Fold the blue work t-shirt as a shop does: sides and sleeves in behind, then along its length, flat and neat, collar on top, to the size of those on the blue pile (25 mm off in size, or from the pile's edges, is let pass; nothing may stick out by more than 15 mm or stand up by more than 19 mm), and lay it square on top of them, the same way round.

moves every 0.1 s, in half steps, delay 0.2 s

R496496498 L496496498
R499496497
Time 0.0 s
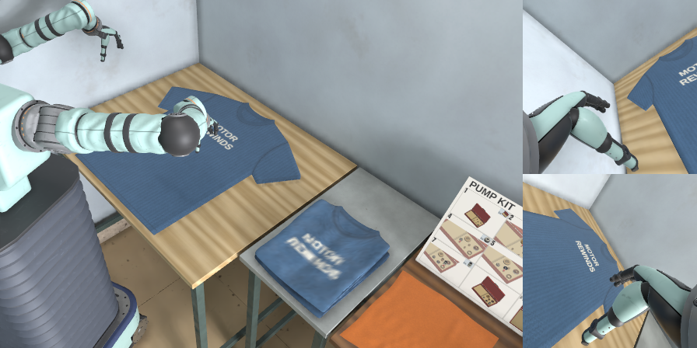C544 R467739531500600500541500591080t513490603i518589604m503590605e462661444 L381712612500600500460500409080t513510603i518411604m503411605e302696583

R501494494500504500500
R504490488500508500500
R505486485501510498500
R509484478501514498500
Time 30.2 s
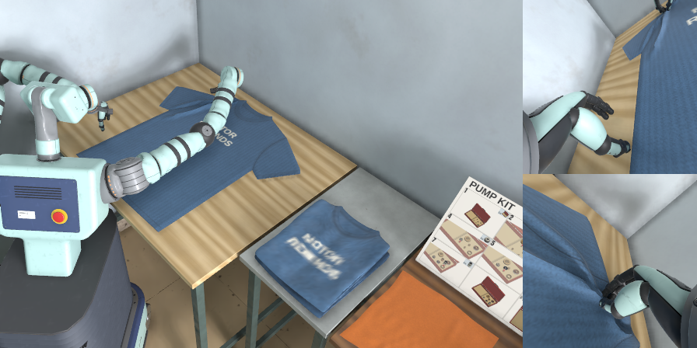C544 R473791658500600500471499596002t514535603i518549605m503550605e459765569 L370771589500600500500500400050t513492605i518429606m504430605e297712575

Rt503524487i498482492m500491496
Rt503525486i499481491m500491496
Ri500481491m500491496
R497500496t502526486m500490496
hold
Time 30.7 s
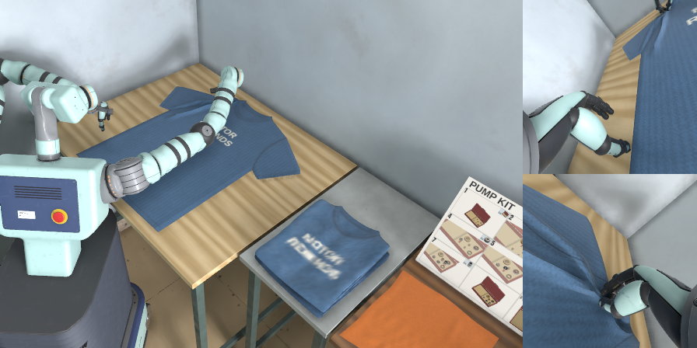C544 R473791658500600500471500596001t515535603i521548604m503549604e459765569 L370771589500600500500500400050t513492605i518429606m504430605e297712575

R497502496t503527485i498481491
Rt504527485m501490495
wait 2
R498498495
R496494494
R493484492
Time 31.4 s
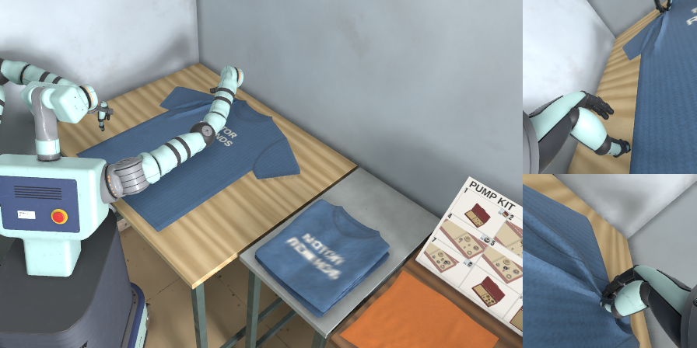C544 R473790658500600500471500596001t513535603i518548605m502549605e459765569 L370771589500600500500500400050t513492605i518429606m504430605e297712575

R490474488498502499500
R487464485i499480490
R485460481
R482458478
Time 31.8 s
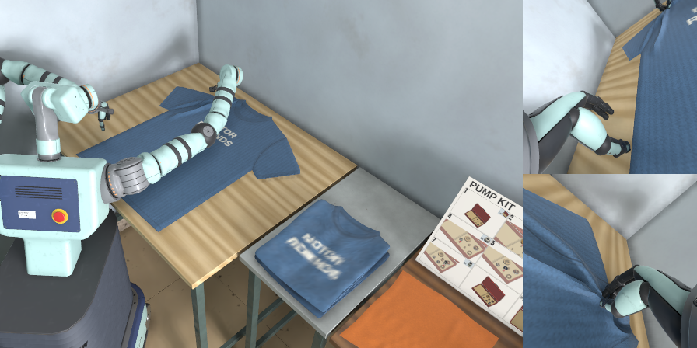C544 R472788657500600499472501596001t513535603i518548605m502549605e460764568 L370771589500600500500500400050t513492605i518429606m504430605e297712575

R478458476500502500500
R477456473
R475454470499502502500
R472454466
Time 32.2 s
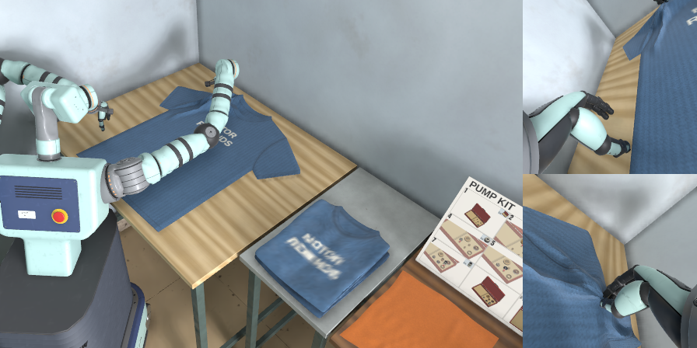C544 R468778652501600499473501596001t512535603i516548605m502549604e465762564 L370771589500600500500500400050t513492605i518429606m504430605e297711575

R471458464500502500500
R473460464
R472464466499502502500
R471468468499502502500
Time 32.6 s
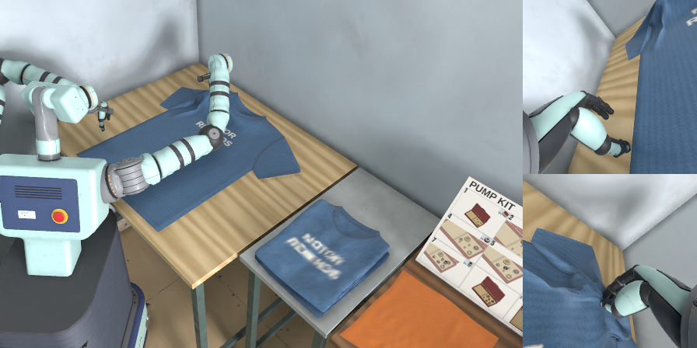C544 R463770646501600499474501597001t512535603i516548605m502549604e468760560 L370771589500600500500500400050t513492605i518429606m504430605e297711575

R475472470
R478476472500502500500
R483482476
R487488485
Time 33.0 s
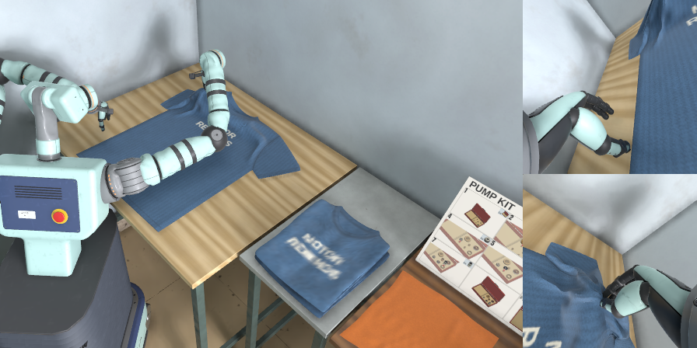C544 R457764639501600499476501597001t512535603i516548605m502549604e471757555 L370771589500600500500500400050t513492605i518429606m504430605e297712575

R491490491499500502500
R495494493
hold
hold
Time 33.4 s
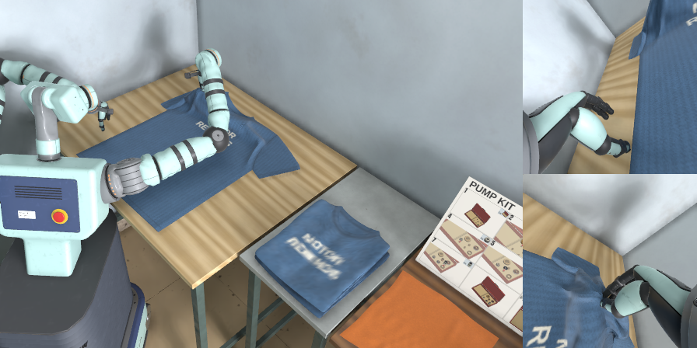C544 R454761636500600499477501597001t512535603i516548605m502549604e472756553 L370771589500600500500500400050t513492605i518429606m504430605e297712575

hold
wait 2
R497496501
hold
hold
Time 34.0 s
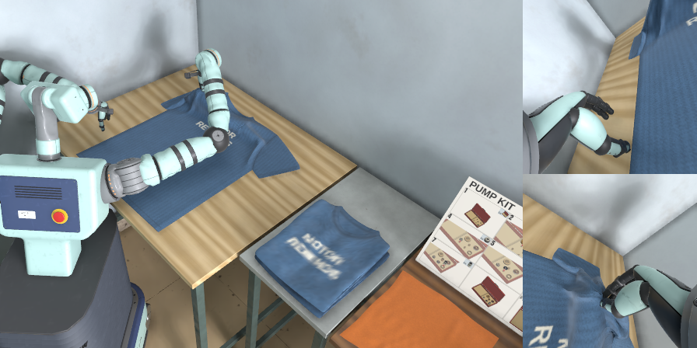C544 R454761636500600499477501597001t512535603i516548605m502549604e472756553 L370771589500600500500500400050t513492605i518429606m504430605e297712575

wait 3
R499498497 L498498499
Re497496501 L498500499e502502505
R496498498e496490498 Le503496504
Re496490498 Le503494504
Re495490497 Le502496505
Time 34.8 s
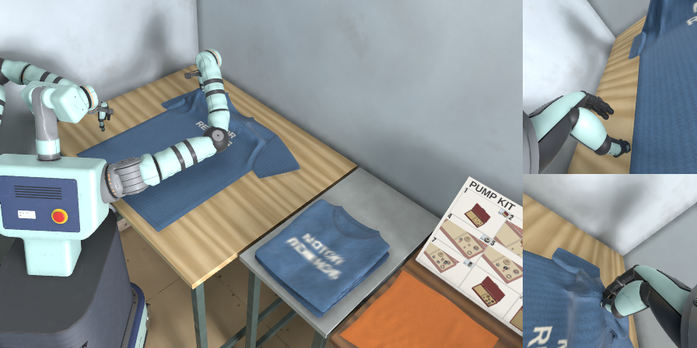C544 R455761636500600499477501597001t512535603i516548605m502549604e472754552 L370771589500600500500500400050t513492605i518429606m504430605e297710575

Re495486497 Le503494504
Re494484495 L498500499e505490504
Re494484495 Le505490504
R499498497e492480494 Le504488502
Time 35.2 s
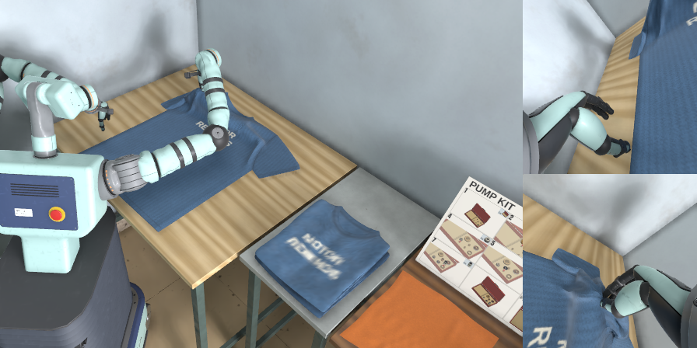C544 R454762636500600499477501597001t512535603i516548605m502549604e472751550 L370771589500600500500500400050t513492605i518429606m504430605e298707575

Re491482496 Le504490502
Re490478493 Le505488498
Re489478495 Le505488498
Re487478494 Le505488498
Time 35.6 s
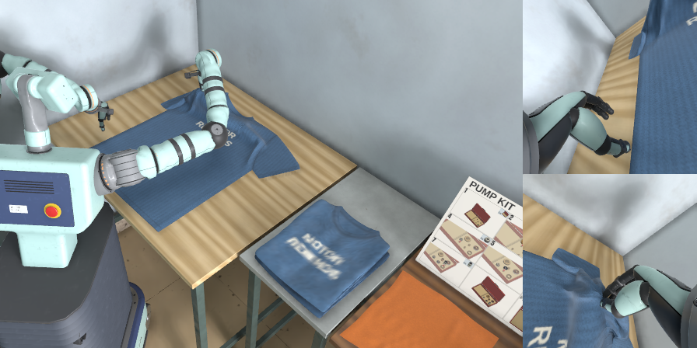C544 R454761636500600499477501597001t512535603i516548605m502549604e471746548 L370771589499600500500500400050t513492605i518429606m504430605e299704574

Re487478496 Le505490498
Re487478496 Le504490495
Re486480497 Le504490495
Re484478497 Le504490495
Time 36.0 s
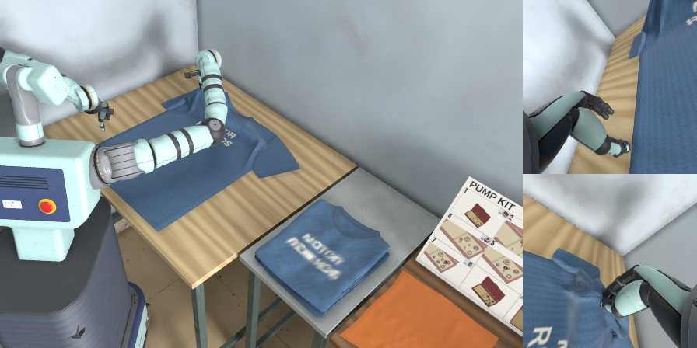C544 R455762636500600499477501597001t512535603i516548605m502549604e469739545 L370771589499600500500500400050t513492605i518429606m504430605e300699572

Re484476497 Le505490494
R497496496e484476497 Le505490494
R497496496e483478498 Le504492493
Re480478499 Le504492493
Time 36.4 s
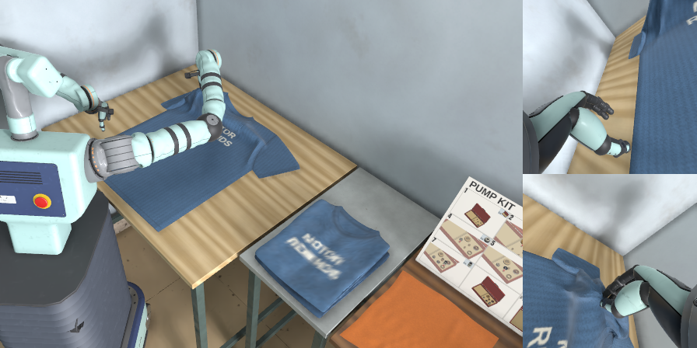C544 R454762636500600499477501597001t512535603i516548605m502549604e467735543 L370771589499600500500500400050t513492605i518429606m504430605e301696571

Re480476499 L496496498e504490491
R497494496e480474499 L497496496e504490491
R497494496e479474501 Le504492491
Re479478501 L499496497e504492491
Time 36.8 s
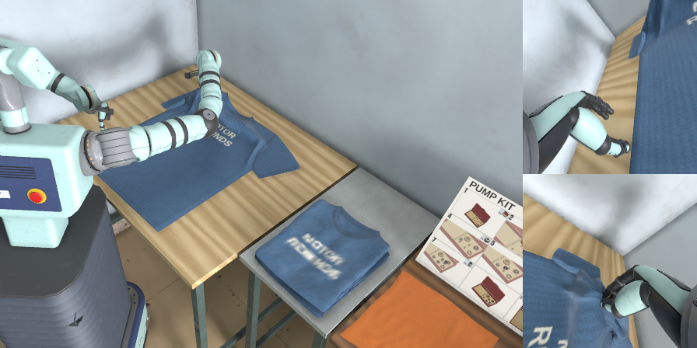C544 R454762636500600499477501597001t512535603i516548605m502549604e464730542 L370771589499600500500500400050t513492605i518429606m504430605e303693569

Re483482503 Le504494493
Re486486502 Le503496495
R498494499e487490503 Le502498496
R499492497e490490502 L496494498
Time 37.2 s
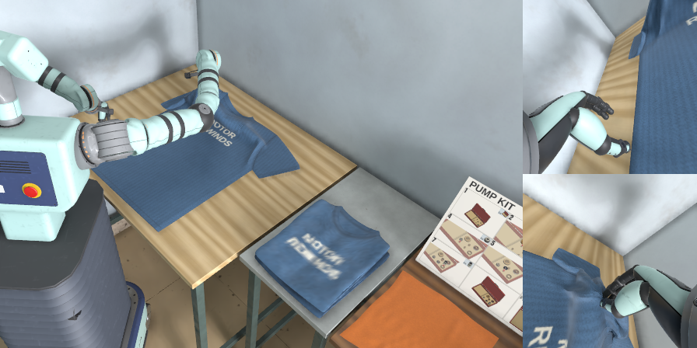C544 R454762636500600499477501597001t512535603i516548605m502549604e461724541 L370771589500600500500500400050t513492605i518429606m504430605e304691567

R497492496e492494503 L496494498
Re494496504
hold
hold
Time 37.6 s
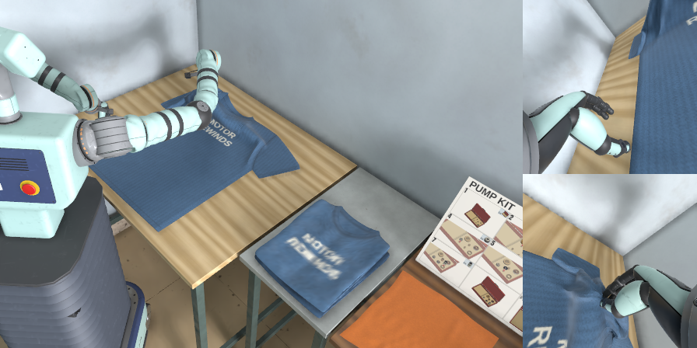C544 R455762636500600499477501597001t512535603i516548605m502549604e459722541 L370771589500600500500500400050t513492605i518429606m504430605e304690566

hold
hold
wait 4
L499496497e481536506
Le463586511
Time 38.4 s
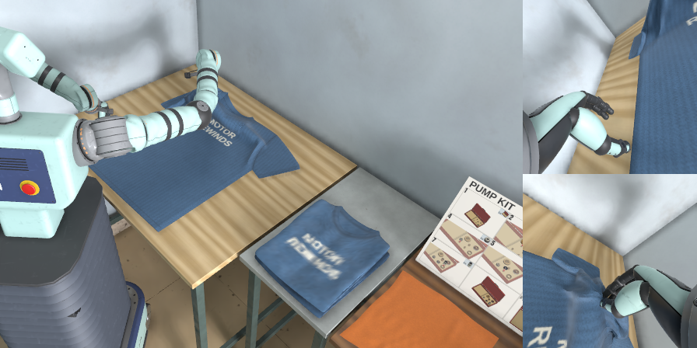C544 R454761636500600499477501597001t512535603i516548605m502549604e459722541 L370771589500600500500500400050t513492605i518429606m504430605e304690566

Le457614506
Le465624494
Le478626480
Le489628468
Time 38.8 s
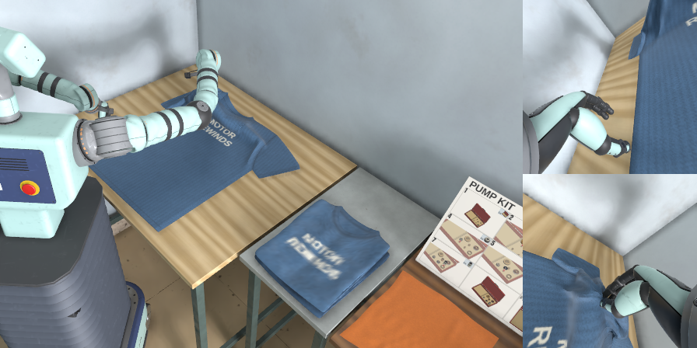C544 R454761636500600499477501597001t512535603i516548605m502549604e459722541 L370770589500600499500499400050t513492605i518429606m504429605e296712567

Le502626456
Le517622444
Le528612434
Le538598427
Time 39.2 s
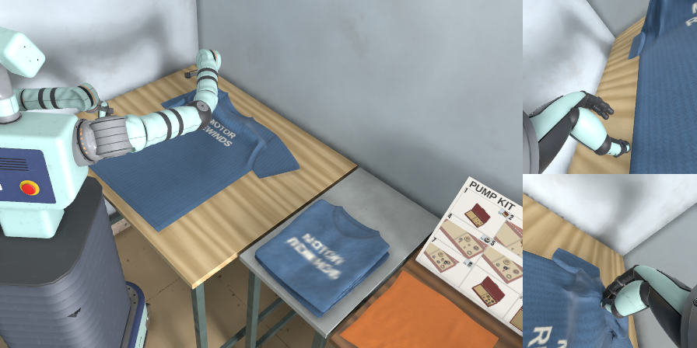C544 R455761636500600499477501597001t512535603i516548605m502549604e459722541 L370770589500600499500499400050t513492605i518429606m504429605e295732561

Le547582423
Le553566424
L496498494t500499500i500501500m500501500e541542444
L495500491502498501500t500491500i500505500m500503500e517518475
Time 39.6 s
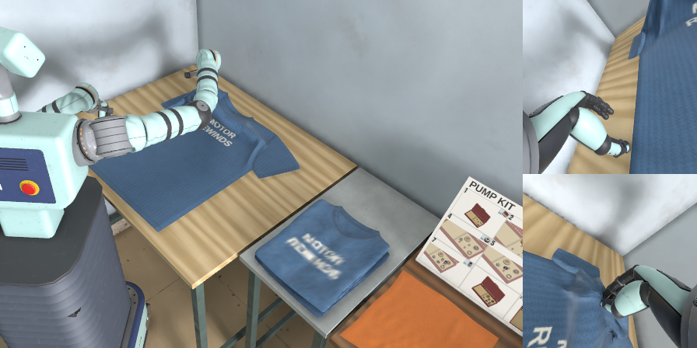C544 R454761636500600499477501597001t512535603i516548605m502549604e459722541 L370770589500600499500499400050t513492605i518429606m504429605e303754546

L495500484502496501500t500498500i500502500m500502500e501504494
L495500473502494501500t500494500i500504500m500502500e495504497
L494502463500492500500t501483497i500512498m500507499e495508493
L494506457500490500500t500500499i500501500m500502500e498512486
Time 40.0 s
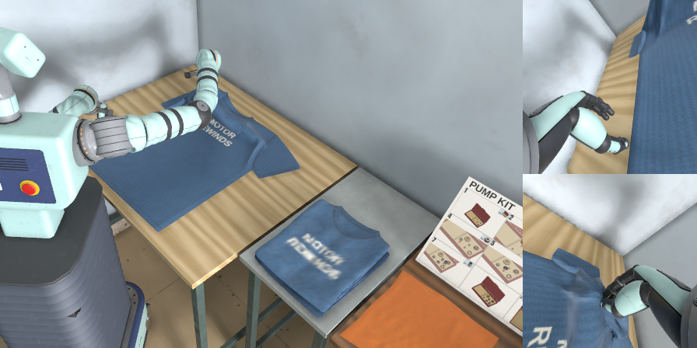C544 R454761636500600499477501597001t512535603i516548605m502549604e459722541 L369771586500600500503500400043t513488605i518432606m504432605e308761537

L494508453500488500500t500504500e501514480
L493512447500488500500e505522467
L493516447500488500500e512528453
L493520447500486500500e515528447
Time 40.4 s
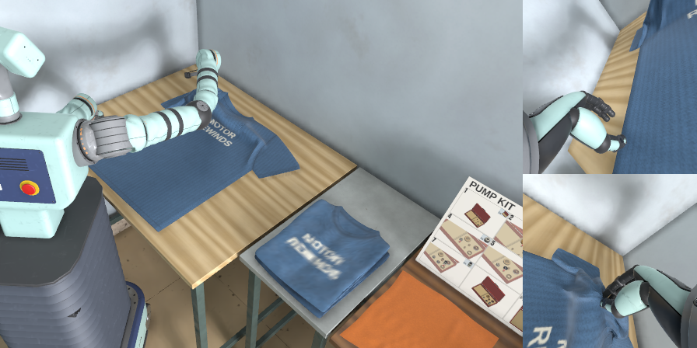C544 R455761636500600499477501597001t512535603i516548605m502549604e459722541 L368773577500600500510500401038t513485604i518435605m504434605e307763534

L494522448500486500500e510522453
L495524451500488500500e502516463
L495524455499490502500e497512474
L496526462499492502500e491510487
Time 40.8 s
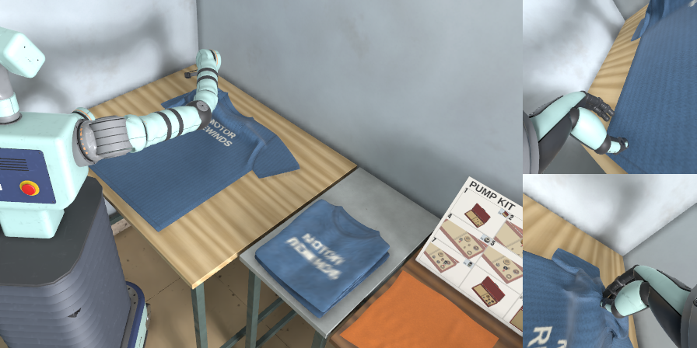C544 R455761636500600499477501597001t512535603i516548605m502549604e459722541 L367778566501600501520500402041t513488605i518434606m504434605e309770523

L497526470500494500500e489506495
L497524474500496500500e488504501
L496518480e489500504
L497510487498498499500e495498506
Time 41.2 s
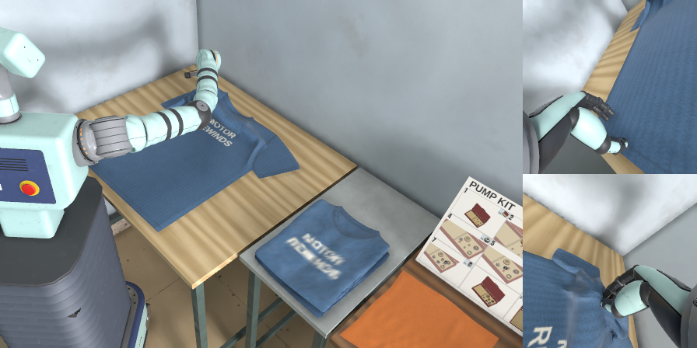C544 R454761636500600499477501597001t512535603i516548605m502549604e459722541 L367785557500600501526501403041t513488605i518434606m504434605e306772518

L499504493e497498505
Le500498504
hold
hold
